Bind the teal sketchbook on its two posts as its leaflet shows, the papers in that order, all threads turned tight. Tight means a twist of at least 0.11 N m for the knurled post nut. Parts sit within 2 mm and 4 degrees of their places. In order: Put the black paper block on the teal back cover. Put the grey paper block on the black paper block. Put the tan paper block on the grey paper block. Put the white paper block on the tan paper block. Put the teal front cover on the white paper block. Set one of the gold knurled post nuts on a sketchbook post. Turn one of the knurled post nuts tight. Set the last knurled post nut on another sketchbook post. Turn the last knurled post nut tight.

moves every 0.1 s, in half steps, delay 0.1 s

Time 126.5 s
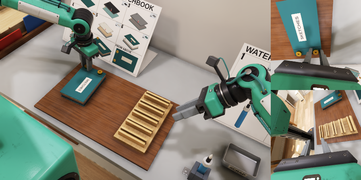C550 R538643349427568502538539584036e589593255 L462684431500600500421500561026e373600431

L497498500502386499500
L499498498500386500500
L499500498500388500500e506500500
L497498500500386500500
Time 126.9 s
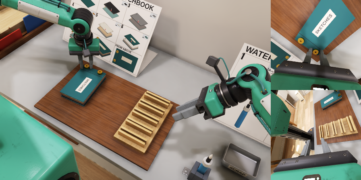C550 R538643349427568502538539584036e589593255 L462684431500600500402500482026e373600431

L499498498502394499500
L497498497502434499500e503498500
L499498498500474500500
hold
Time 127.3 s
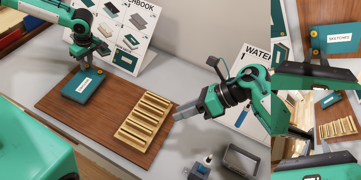C550 R538643349427568502538539584036e589593255 L462684431500600500437500423026e373599431

L499500498
hold
L499498498500500500489
hold
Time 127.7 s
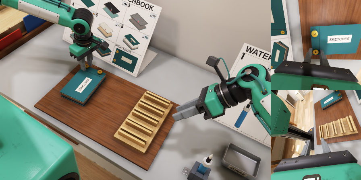C550 R538643349427568502538539584036e589593255 L462684431499600500438500421026e374599431

hold
hold
L497498500500524497500
L497498500499566498500
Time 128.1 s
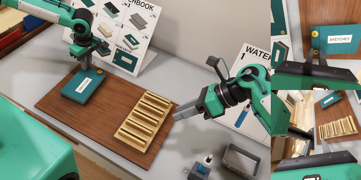C550 R538643349427568502538539584036e589593255 L462684431500600500437500422018e374599431

L499498498500594500500e506500500
L499498498500602500500
L499498498500606500500
L499498498500604500500e501502502
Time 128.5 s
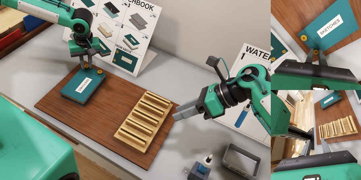C550 R538643349427568502538539584036e589593255 L462684431500600499402500479018e373599431

L499498498500606500500
L499498498500604500500
L499498498500606500500e503502500
L499498498500604500500
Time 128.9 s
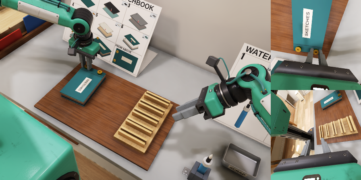C550 R538643349427568502538539584036e589593255 L462684431500600499415500553018e373601431

L499498498500606500500e506500500
L499498498500604500500
L499498498502606499500e503500500
L497498500500606500500
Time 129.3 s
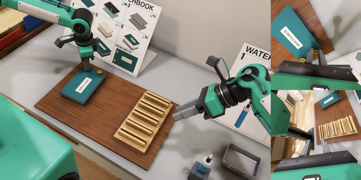C550 R538643349427568502538539584036e589593255 L462684431500600500477500597018e373600431

L497498500500606500500
L499498498500606500500e506502500
L499498498500606500500
L499498498500604500500e506498500
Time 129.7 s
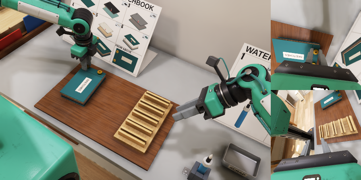C550 R538643349427568502538539584036e589593255 L462684431500600500552500585018e373601431

L499498498500604500500
L499498498500604500500
L499498498500604500500e501504502
L499498498502606499500
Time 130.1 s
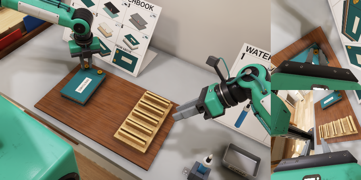C550 R538643349427568502538539584036e589593255 L462684431500600500597500525018e373601431

L499498498502606499500e503498500
L497498500500606500500
L497498500500604500500
L497498500500604500500e503500500
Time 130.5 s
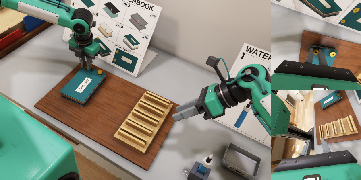C550 R538643349427568502538539584036e589593255 L462684431500600500586500449018e373601431

L499498498500604500500
L499498498500604500500
L499498498500582500500e506500500
L499498498500542500500
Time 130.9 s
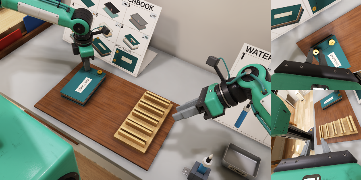C550 R538643349427568502538539584036e589593255 L462684431500600500528500404018e373602431

hold
hold
L499498498500500500508
hold
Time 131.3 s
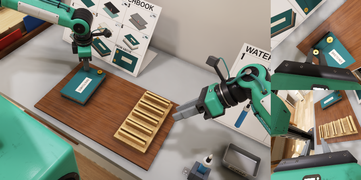C550 R538643349427568502538539584036e589593255 L462684431500600500518500402018e373601431

hold
L497498500
L497498500500492500500
L499498498500454500500
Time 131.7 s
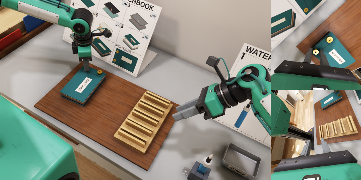C550 R538643349427568502538539584036e589593255 L462684431500600500518500402026e373601431

L499498498500412500500
L499498498500390500500e506498500
L499498498500388500500
L499498498502388499500
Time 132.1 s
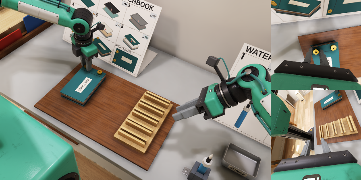C550 R538643349427568502538539584036e589593255 L462684431500600500573500431026e373601431

L497498500500386500500e503498500
L497498500500386500500
L499498498500386500500
L499500498500388500500e506498500
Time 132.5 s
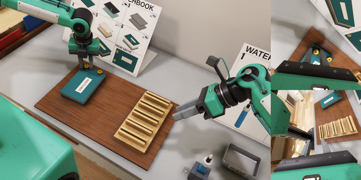C550 R538643349427568502538539584036e589593255 L462684431500600500600500508026e373601431

L499498498500386500500
L499496498500386500500
L499498498500386500500e506498500
L497498500500386500500
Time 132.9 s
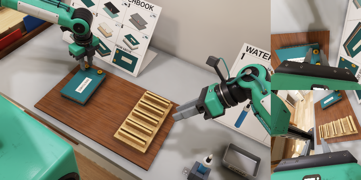C550 R538643349427568502538539584036e589593255 L462684431500600500560500580026e373601431

L499498498500386500500
L499498498500388500500e506498500
L499498498500390500500
L499498498500388500500
